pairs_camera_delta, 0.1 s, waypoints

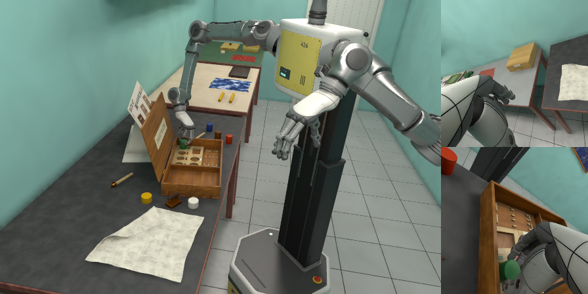R -189 -35 1790, -29 89 36, 74 44 -50, 30, tips 15 27 134, 26 73 136, 7 73 136, -11 47 60. L 191 -2 860, -6 89 46, 86 -19 48, 104, tips 9 10 133, 25 -112 135, 7 -113 135, -11 -113 131. Base. Camera 868, 6 -89 -46

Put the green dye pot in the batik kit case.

R: position x=-1 y=+7 z=+5 rotation rx=+0.2 ry=+0.1 rz=+0.0 grip=-14 thumb thumb_x=+1 thumb_y=+17 thumb_z=-4 index index_x=-1 index_y=-8 index_z=-2 middle middle_x=+0 middle_y=-10 middle_z=-3 ring ring_x=+0 ring_y=-1 ring_z=+0 | L: position x=+0 y=+0 z=+0 rotation rx=+0.0 ry=+0.0 rz=+0.0 | base forward=+0 left=+0 turn_left=+0.1
